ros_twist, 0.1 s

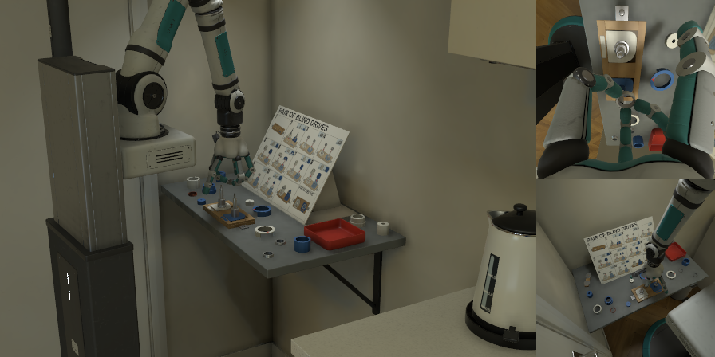R 384 93 106, 0 0 -100, 51 -86 0, 25, tips 0 -21 132, 98 -32 140, 12 17 132, -12 16 132, -98 -31 141. Base. Camera -678 -1673 792, 53 79 -31, 83 -56 -1

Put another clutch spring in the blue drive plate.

twist: {linear: {x: -0.042, y: -0.091, z: -0.008}, angular: {x: 0.01, y: 0.01, z: -0.14}}
gripper: {position: 0.022}
thumb: {thumb_x: 0.000, thumb_y: 0.000, thumb_z: 0.000}
index: {index_x: 0.000, index_y: 0.000, index_z: 0.000}
middle: {middle_x: 0.000, middle_y: 0.000, middle_z: 0.000}
ring: {ring_x: 0.000, ring_y: 0.000, ring_z: 0.000}
little: {little_x: 0.000, little_y: 0.000, little_z: 0.000}
cmd_vel: {linear: {x: 0.000, y: 0.000}, angular: {z: 0.00}}
